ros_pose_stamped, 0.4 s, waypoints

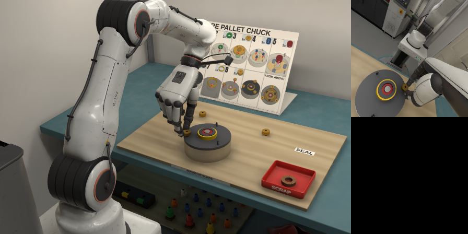R 522 31 88, -1 -1 -100, -100 9 1, 2, tips 17 51 175, 23 84 177, 9 64 89, -14 61 79, -31 60 72. Base. Camera -451 -595 776, 72 49 -49, 53 -85 -6
pose: {position: {x: 0.5218, y: 0.0307, z: 0.0879}, orientation: {x: 0.673, y: -0.739, z: 0.002, w: 0.007}}
gripper: {position: 0.0017}
thumb: {thumb_x: 0.0168, thumb_y: 0.0509, thumb_z: 0.1748}
index: {index_x: 0.0227, index_y: 0.0837, index_z: 0.1774}
middle: {middle_x: 0.0089, middle_y: 0.0640, middle_z: 0.0889}
ring: {ring_x: -0.0140, ring_y: 0.0610, ring_z: 0.0792}
little: {little_x: -0.0315, little_y: 0.0598, little_z: 0.0720}
base: {forward: 0.0000, left: 0.0000, turn_left: 0.000}

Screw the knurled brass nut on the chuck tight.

pose: {position: {x: 0.5232, y: 0.0251, z: 0.0878}, orientation: {x: 0.583, y: -0.813, z: 0.001, w: 0.001}}
gripper: {position: 0.0000}
thumb: {thumb_x: 0.0270, thumb_y: 0.0564, thumb_z: 0.1736}
index: {index_x: 0.0228, index_y: 0.0767, index_z: 0.1751}
middle: {middle_x: 0.0087, middle_y: 0.0643, middle_z: 0.0893}
ring: {ring_x: -0.0142, ring_y: 0.0604, ring_z: 0.0797}
little: {little_x: -0.0310, little_y: 0.0599, little_z: 0.0722}
base: {forward: 0.0000, left: -0.0002, turn_left: 0.000}
